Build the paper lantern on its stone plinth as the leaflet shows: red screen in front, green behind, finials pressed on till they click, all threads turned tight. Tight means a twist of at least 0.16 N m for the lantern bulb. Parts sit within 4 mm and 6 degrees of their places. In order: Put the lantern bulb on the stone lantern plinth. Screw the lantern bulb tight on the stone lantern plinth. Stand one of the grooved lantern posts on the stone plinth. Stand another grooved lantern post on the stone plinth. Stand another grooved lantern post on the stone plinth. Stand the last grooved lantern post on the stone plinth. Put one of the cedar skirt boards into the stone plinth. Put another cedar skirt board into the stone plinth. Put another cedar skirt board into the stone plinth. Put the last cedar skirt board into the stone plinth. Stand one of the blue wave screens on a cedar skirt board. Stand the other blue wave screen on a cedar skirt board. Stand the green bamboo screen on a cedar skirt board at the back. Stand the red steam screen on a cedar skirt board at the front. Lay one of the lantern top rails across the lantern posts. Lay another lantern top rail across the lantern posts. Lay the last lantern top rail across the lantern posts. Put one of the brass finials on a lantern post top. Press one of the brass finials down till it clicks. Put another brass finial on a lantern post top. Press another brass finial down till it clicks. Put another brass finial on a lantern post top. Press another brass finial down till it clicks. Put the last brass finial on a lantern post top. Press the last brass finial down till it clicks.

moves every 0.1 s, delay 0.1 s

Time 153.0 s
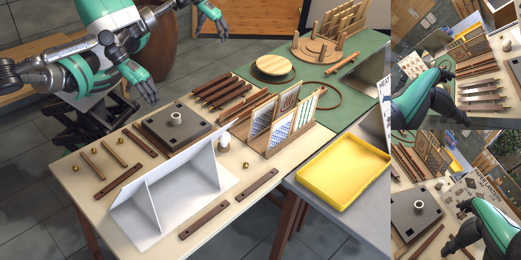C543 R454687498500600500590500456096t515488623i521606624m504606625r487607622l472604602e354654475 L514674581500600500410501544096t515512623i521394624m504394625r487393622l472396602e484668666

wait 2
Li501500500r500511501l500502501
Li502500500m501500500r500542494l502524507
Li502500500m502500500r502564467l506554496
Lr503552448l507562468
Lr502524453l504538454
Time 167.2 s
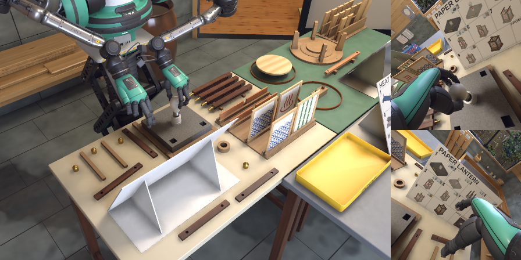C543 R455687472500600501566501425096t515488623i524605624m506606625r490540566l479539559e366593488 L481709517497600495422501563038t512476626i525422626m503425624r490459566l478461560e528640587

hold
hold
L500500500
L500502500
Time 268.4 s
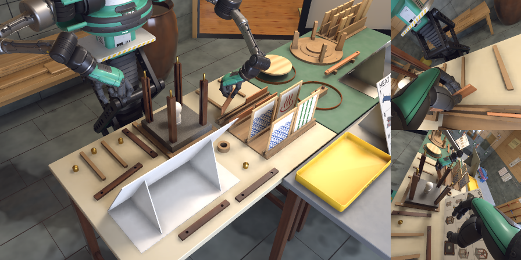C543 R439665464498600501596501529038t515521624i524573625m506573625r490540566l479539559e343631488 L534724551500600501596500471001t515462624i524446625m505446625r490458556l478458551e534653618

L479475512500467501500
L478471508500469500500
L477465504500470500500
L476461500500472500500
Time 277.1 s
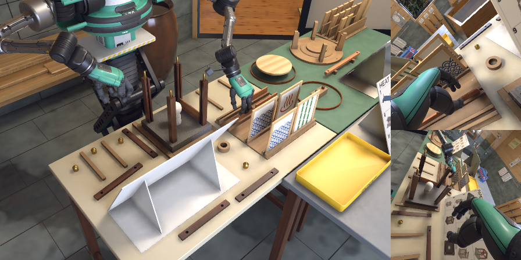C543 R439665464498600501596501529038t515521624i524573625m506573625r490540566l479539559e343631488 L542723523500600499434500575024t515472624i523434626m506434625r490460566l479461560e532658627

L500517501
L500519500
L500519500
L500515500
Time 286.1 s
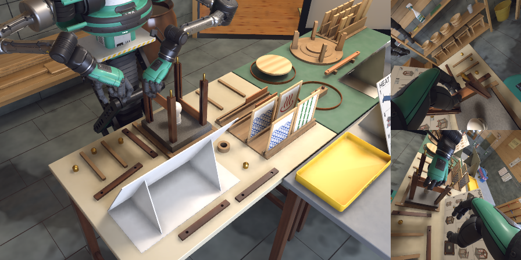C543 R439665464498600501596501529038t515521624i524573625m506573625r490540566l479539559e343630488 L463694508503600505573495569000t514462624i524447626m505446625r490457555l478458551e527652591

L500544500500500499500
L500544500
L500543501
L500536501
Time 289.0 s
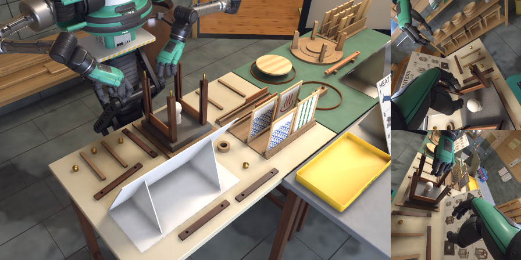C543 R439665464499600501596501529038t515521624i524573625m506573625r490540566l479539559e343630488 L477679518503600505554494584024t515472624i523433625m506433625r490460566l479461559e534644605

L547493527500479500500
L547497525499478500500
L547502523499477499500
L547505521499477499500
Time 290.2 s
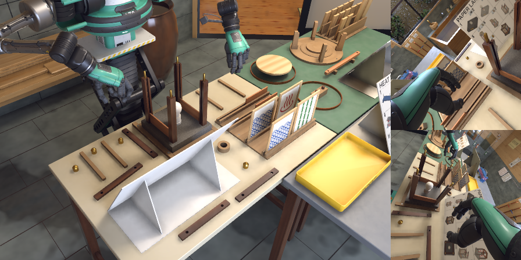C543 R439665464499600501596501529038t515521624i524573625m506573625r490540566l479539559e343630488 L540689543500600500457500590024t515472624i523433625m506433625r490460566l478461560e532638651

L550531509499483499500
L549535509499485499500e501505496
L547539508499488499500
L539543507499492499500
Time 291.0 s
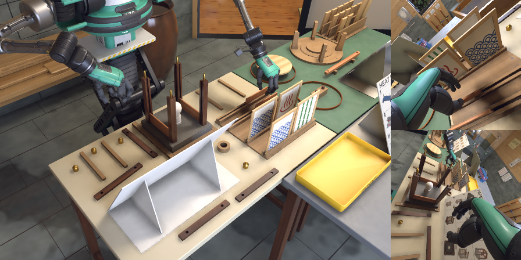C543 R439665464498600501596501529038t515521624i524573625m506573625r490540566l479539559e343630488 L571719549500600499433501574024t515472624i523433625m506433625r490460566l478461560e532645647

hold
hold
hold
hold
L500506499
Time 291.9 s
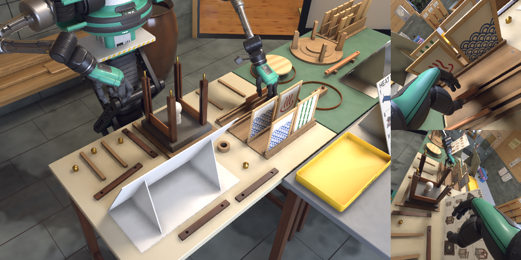C543 R439665464498600501596501529038t515521624i524573625m506573625r490540566l479539559e343630488 L571727549500600500433500575024t515472624i523433625m506433625r490460566l478461560e532648644

L499515501
L499509501
hold
hold
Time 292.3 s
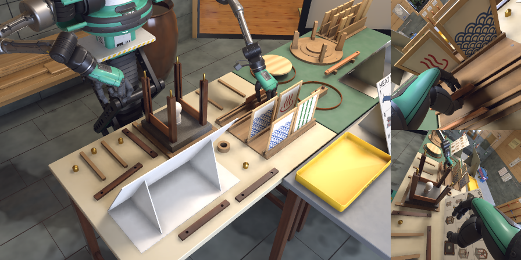C543 R439665464498600501596501529038t515521624i524573625m506573625r490540566l479539559e343630488 L571734549500600500433500575024t515472624i523433625m506433625r490460566l478461560e532651642

hold
Lt500496500i500505500m500505500
hold
Lt500496500i500506500m500505500
Lt500496500i500506500m500505500
Li500506500m500505500
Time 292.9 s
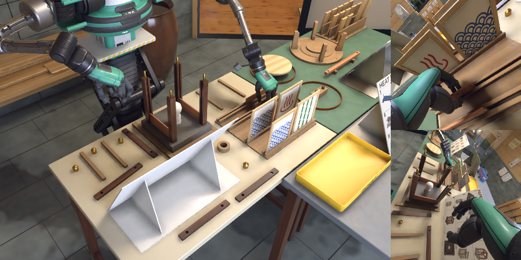C543 R439665464498600501596501529038t515521624i524573625m506573625r490540566l479539559e343630488 L571734549500600499433500575016t515469624i523438626m506438625r490460566l478461560e532651642

Lt500497500i500506500m500505500
Lt500496500i500506500m500505500
Lt500496500i500506500m500505500
Lt500496500i500502499m500505500
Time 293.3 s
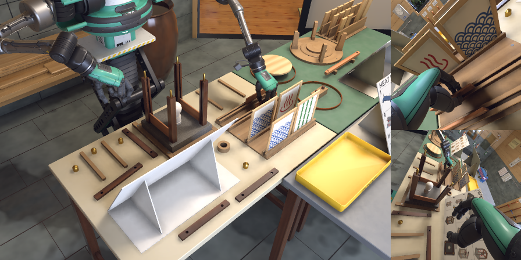C543 R439665464498600501596501529038t515521624i524573625m506573625r490540566l479539559e343630488 L571733549500600499433501575006t515465624i524445626m506444625r490460566l478461560e532651642

Lt500499500i499504499m500501500
Lt501493498i499506498m500503498r500500499l501500499
Lt501487495i498509497m499506496r500500497l501500497
Lt502483493i497511495m499508495
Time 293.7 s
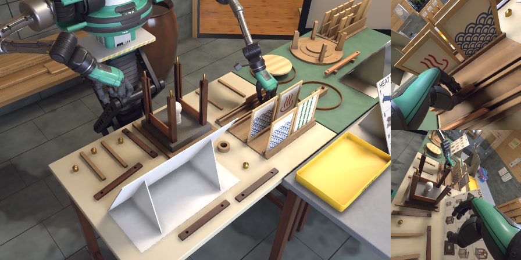C543 R439665464498600501596501529038t515521624i524573625m506573625r490540566l479539559e343630488 L571733549500600499433501575003t515464625i524446626m506446626r490460566l479461559e532651642

Lr500500497l501500497
Lt502485494r500500497l501499497
hold
Lr500500497l500500498
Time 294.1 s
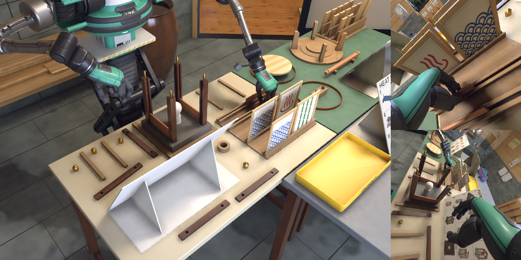C543 R439665464498600501596501529038t515521624i524573625m506573625r490540566l479539559e343630488 L571734549500600499433501575001t515462624i524447626m506446625r490460562l479461556e532651642

Lm500507497r500500497l500500498
hold
L500494500
L500486500r500499498l500499499
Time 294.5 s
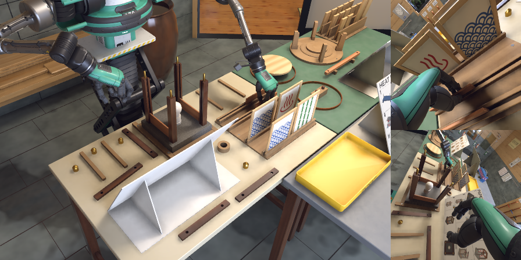C543 R439665464498600501596501529038t515521624i524573625m506573625r490540566l479539559e343630488 L571734549500600499433501575001t515462624i523447626m506446625r490460559l479460553e532651642

L498478500
L495474498
L487469495i498510496r499499499l500499499
L477463492e502486505
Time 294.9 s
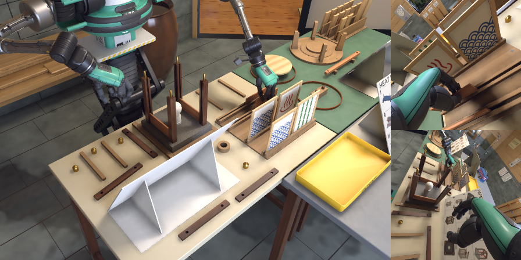C543 R439665464498600501596501529038t515521624i524573625m506573625r490540566l479539559e343630488 L570726549500600499433501574000t515462624i523447626m506446625r491459557l479459552e532648644

L467457489
L460454488r500498499
L456454487
L453456487
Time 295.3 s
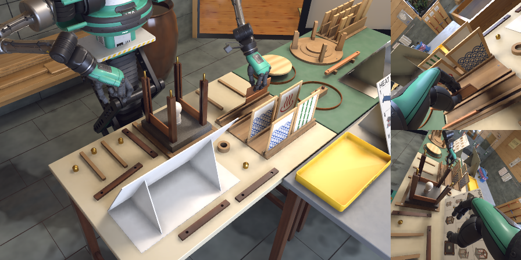C543 R439665464498600501596501529038t515521624i524573625m506573625r490540566l479539559e343630488 L555706544501600499433501574000t515462624i524447626m506446625r490458556l478459551e533642647

L451458487
L450459486
L448461486500500501500
L446463487e507498471
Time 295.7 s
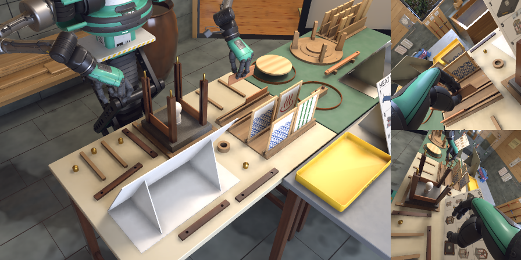C543 R439665464498600501596501529038t515521624i524573625m506573625r490540566l479539559e343630488 L538691539501600499433501574000t515462623i524447626m506446625r490457556l478459551e534642643

L444465487e507498464
L443467488e506499456
L442470488e503500449
L442472489e499499443
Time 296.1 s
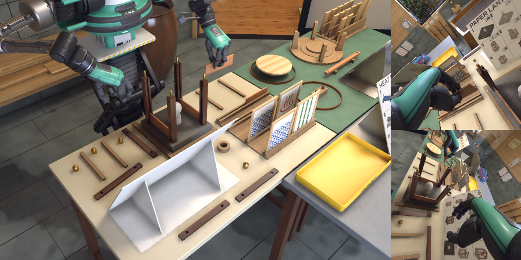C543 R439665464498600501596501529038t515521624i524573625m506573625r490540566l479539559e343630488 L515676534500600499433501574000t515462623i524447626m506446625r490457556l478459551e537641629

L441473489e494495438
L439476490500500501500e491482438
L439479490e487464440
L440483491e481448445
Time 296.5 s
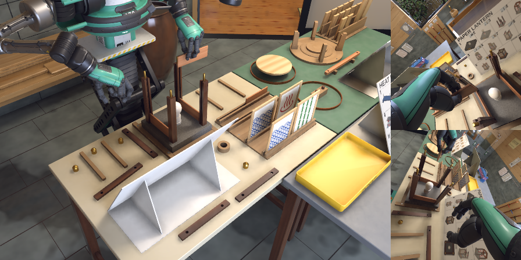C543 R439665464498600501596501529038t515521624i524573625m506573625r490540566l479539559e343630488 L490665530500600498433501574000t515462623i524447626m506446625r490457556l478459551e535638604

L447490494e477449455
L458497496e477459467
L472505498500500501500e485472481
L487510499e490480492
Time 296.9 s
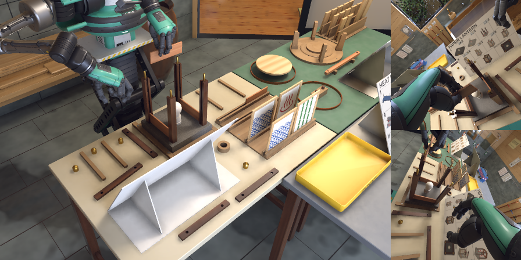C543 R439665464498600501596501529038t515521624i524573625m506573625r490540566l479539559e343630488 L466661526500600499433501574000t515462623i524447626m506446625r490457556l478459551e525616583

L497510500e497488500
L500505500
hold
hold
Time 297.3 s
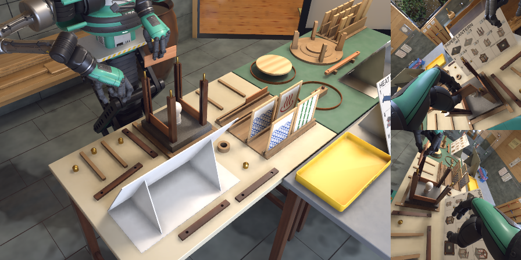C543 R439665464498600501596501529038t515521624i524573625m506573625r490540566l479539559e343630488 L464664526500600499433501574000t515462623i524447626m506446625r490457556l478459551e524613583

Lm499508496
L500501500500499498500
L500503501499498495500e493493493
L499507501498498495500e492490493
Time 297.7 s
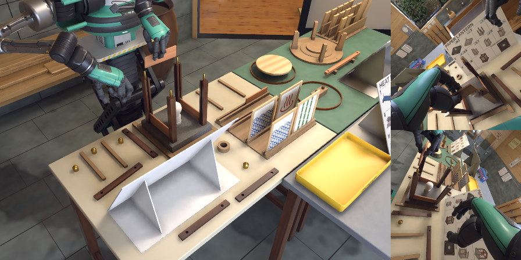C543 R439665464498600501596501529038t515521624i524573625m506573625r490540566l479539559e343630488 L464665526503600498432503573000t515462623i524447626m506446625r490457556l478459551e523612581

L499511501e495490497
L499513501e497496498
L500514501e499501498
L500511500e499505497
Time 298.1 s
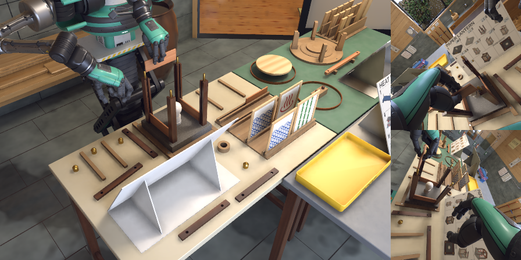C543 R439665464499600501596501529038t515521624i524573625m506573625r490540566l479539559e343630488 L464670527505600497431506572000t515462623i524447626m506446625r490457556l478459551e522609580

L500505500
hold
L500499500
hold
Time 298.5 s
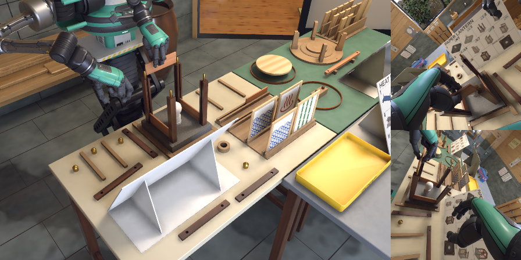C543 R439665464498600501596501529038t515521624i524573625m506573625r490540566l479539559e343630488 L464672527505600497431506572000t515462623i524447626m506446625r490457556l478459551e522611580

L501500500
hold
L501503500500501501500
L501505500
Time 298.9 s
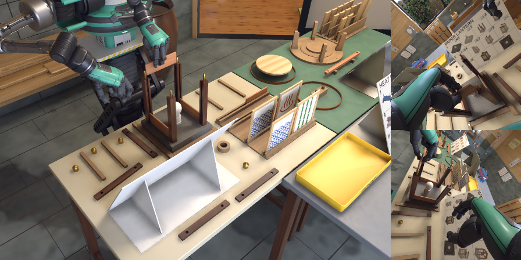C543 R439665464498600501596501529038t515521624i524573625m506573625r490540566l479539559e343630488 L464672526505600497431506572000t515462623i524447626m506446625r490457556l478459551e522611580

L500507500500500500500
L500508501
L500508501
L500508500
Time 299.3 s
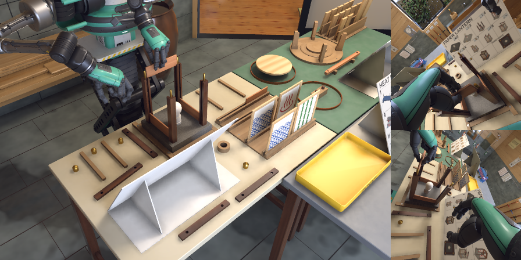C543 R439665464498600501596501529038t515521624i524573625m506573625r490540566l479539559e343630488 L464675527504600497432505573000t515462623i524447626m506446625r490457556l478459551e522612580

L499506500
hold
hold
hold
L500509500
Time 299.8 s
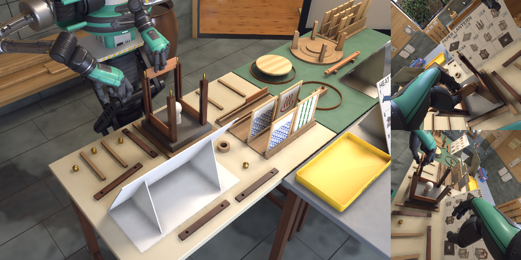C543 R439665464498600501596501529038t515521624i524573625m506573625r490540566l479539559e343630488 L464677527504600497432505573000t515462623i524447626m506446625r490457556l478459551e522613579

L500521500
L500533500499500499500e497513492
L500540500498500498500e494516489
L500544501e494519489
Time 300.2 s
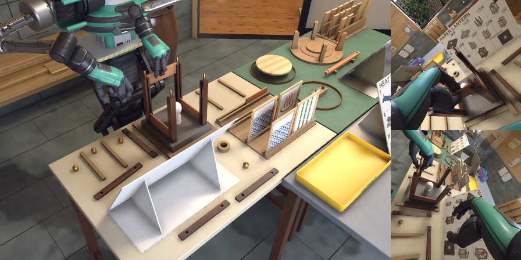C543 R439665464498600501596501529038t515521624i524573625m506573625r490540566l479539559e343630488 L464685526505600497432506573000t515462623i524447626m506446625r490457556l478459551e521617577

L500544501498500499500e492522489
L500544501e493523490
L500543500e496532495
L500544500e498541500
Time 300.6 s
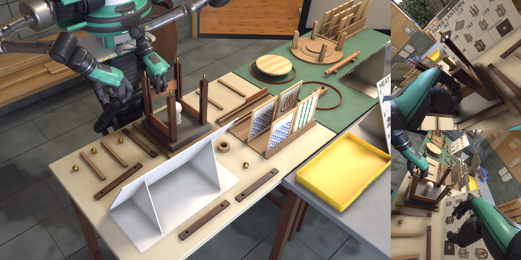C543 R439665464499600501596501529038t515521624i524573625m506573625r490540566l479539559e343630488 L464704526507600494432509573000t515462623i524447626m506446625r490457556l478459551e519626573

L500543501e500547506
L500536501e500542509
L501527501e500533510
L500514500e499518506
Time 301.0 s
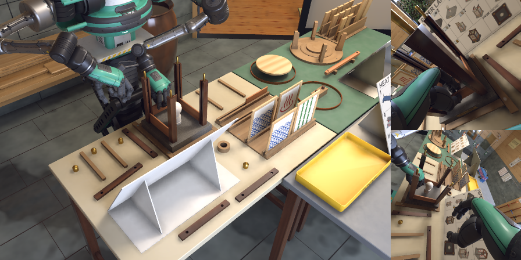C543 R439665464498600501596501529038t515521624i524573625m506573625r490540566l479539559e343631488 L464722526507600495432509573000t515462623i524447626m506446625r490457556l478459551e518644574

hold
L500500500
hold
Lt502489496i498507497m500507496
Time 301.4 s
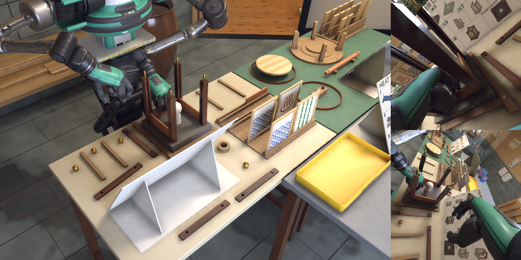C543 R439665464499600501596501529038t515521624i524573625m506573625r490540566l479539559e343630488 L464725526507600494432509573000t515462623i524447626m506446625r490457556l478459551e518648576

Lt501496499i499502499m500502499
L500499500t500501500i500499500m500499500
Lt500501500i500499500m500498500
L500498500t500502500i500498500m500498500
L500490500t500502500i500498500m500498500
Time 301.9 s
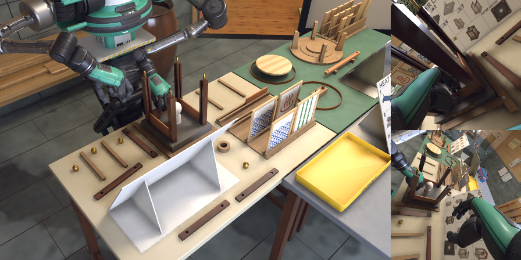C543 R439665464498600501596501529038t515521624i524573625m506573625r490540566l479539559e343631488 L464725526507600494432509573004t515464624i524446626m506445625r490457556l478459551e518648576

L500479500t500506500i500493500m500493500r500501501l500501501
L500465500t500509500i500489500m500490500r500501502l501502503
L500455500t500506501r500502506l500502505e506478501
L500449500r500501504l500501503e507474501
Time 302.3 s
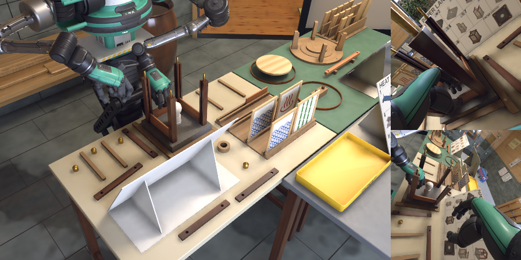C543 R439665464498600501596501529038t515521624i524573625m506573625r490540566l479539559e343631488 L464717526507600494432509573016t515469624i524439626m506438625r490458557l478460552e520645577

L500448500r500503504l500500502e506475502
L500452500r500502503l501500502e504478502
L501457499r500501503e504480503
L505466498r500500502
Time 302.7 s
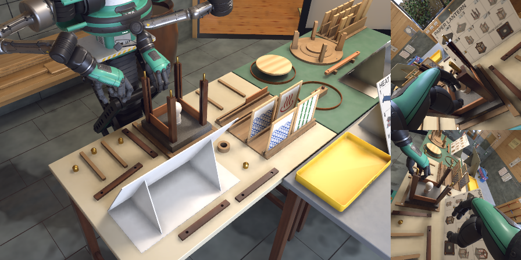C543 R439665464499600501596501529038t515521624i524573625m506573625r490540566l479539559e343630488 L464693526507600494432509573024t515472625i524434626m506434625r490461563l479461556e523632578

L513473497r500500502l500500502
L527474495r500499502
L540471494l500500502
L552471498501500500500
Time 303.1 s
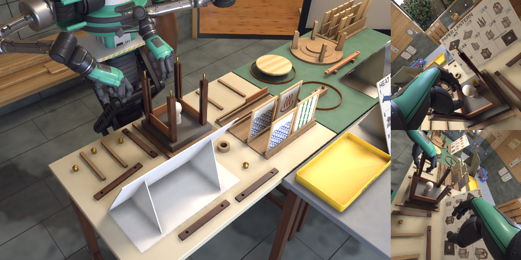C543 R439665464499600501596501529038t515521624i524573625m506573625r490540566l479539559e343630488 L470683525507600494432509573024t515472625i524434626m506434625r490461565l479461558e527628583

L559474503501500501500e524485558
L564482509501501501500e520491565
L565490513501501501500e515499567
L564501518501500501500e509507566
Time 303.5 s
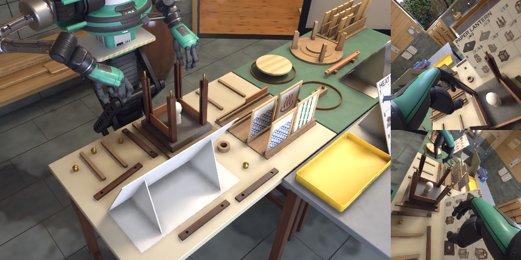C543 R439665464499600501596501529038t515521624i524573625m506573625r490540566l479539559e343630488 L494672526506600496432507573024t515472625i524434626m506434625r490460566l479461559e536622606

L563508522501500501500e502507564
L560517525501500501500
L557524527501500501500
L554532528501500501500
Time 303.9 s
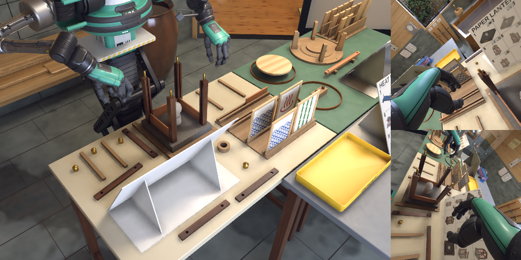C543 R439665464499600501596501529038t515521624i524573625m506573625r490540566l479539559e343630488 L520675535503600497433504574024t515472625i524434626m506434625r490460566l479461559e537625633

L551536528501501501500
L547540527
L544543527501500501500
L541547526
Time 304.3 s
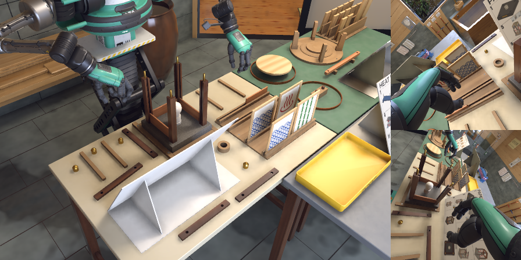C543 R439665464499600501596501529038t515521624i524573625m506573625r490540566l479539559e343630488 L542690546502600499433502575024t515472625i524434626m506434625r490460566l479461559e533630650

L538549524500500501500
L532550521
L526547517501500500500
L516538511
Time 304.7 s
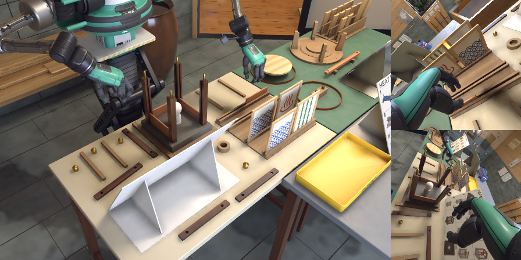C543 R439665464499600501596501529038t515521624i524573625m506573625r490540566l479539559e343630488 L558710556500600500433500575024t515472625i524434626m506434625r490460566l479461559e531633655

L507526505
L502513501
hold
hold
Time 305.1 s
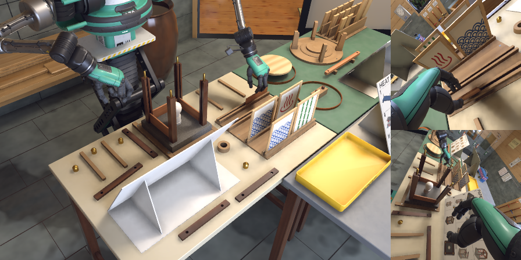C543 R439665464498600501596501529038t515521624i524573625m506573625r490540566l479539559e343630488 L563723560500600501433499575024t515472625i524434626m506434625r490460566l479461559e531636653

hold
hold
L500506500500501501500e502498497
L500512499
L500516499500501500500
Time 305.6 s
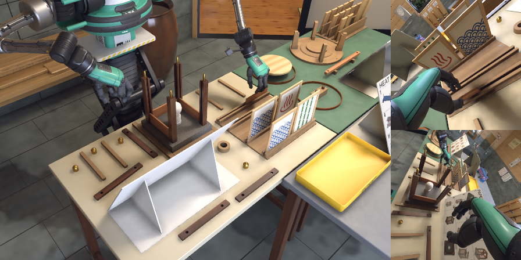C543 R439665464498600501596501529038t515521624i524573625m506573625r490540566l479539559e343631488 L562725560499600501434499575024t515472625i524434626m506434625r490460566l479461559e532636651

L499519500
L500518500
L500514500
L500508500
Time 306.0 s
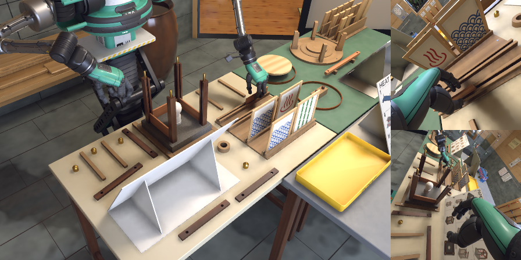C543 R439665464498600501596501529038t515521624i524573625m506573625r490540566l479539559e343630488 L562731559499600501435499576024t515472625i524434626m506434625r490460566l479461559e533638649

L499503500
hold
hold
Lt500496500i500504500m500503500
Lt500494500i500506500m500505500
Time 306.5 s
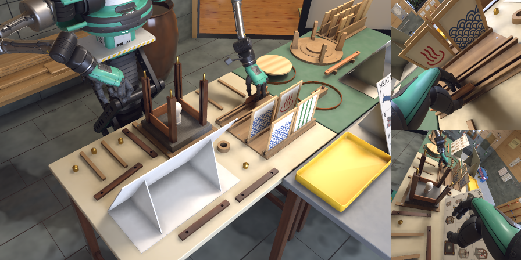C543 R439665464498600501596501529038t515521624i524573625m506573625r490540566l479539559e343630488 L562733559499600501435499576024t515472625i524434626m506434625r490460566l479461559e533639648

Lt500494500i500506500
Lt500494500i500507500m500505500
Lt500494500i500507500m500505500
Lt500494500i500507500m500505500
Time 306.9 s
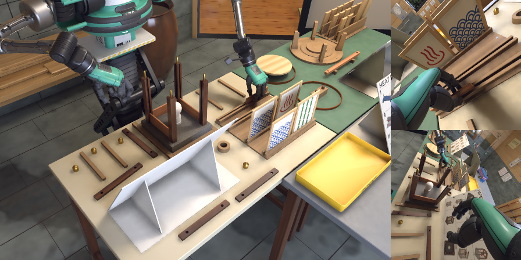C543 R439665464498600501596501529038t515521624i524573625m506573625r490540566l479539559e343630488 L562733559499600501434499576012t515466625i524440626m506439625r490460566l479461559e533639648

Lt500494500i500507500m500505500
Lt500499499i499502499m500505500
Lm500505500
Lt501493498i499506498m500501499
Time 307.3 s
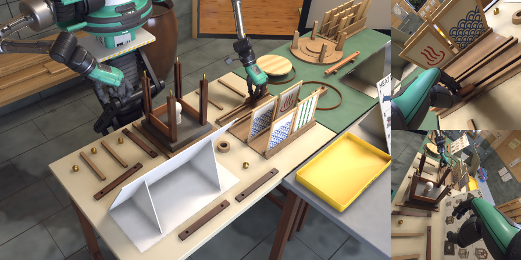C543 R439665464499600501596501529038t515521624i524573625m506573625r490540566l479539559e343630488 L562733559499600501434499576003t515463626i525445627m506445626r490460566l479461559e533639648

Lt501485496i499509498m500503498r500500498l500500499
Lt502479493i498511497m500506496r500500497l501500497
Lt502478492i497512496m500508496
Lt502480492r500500497l501499497
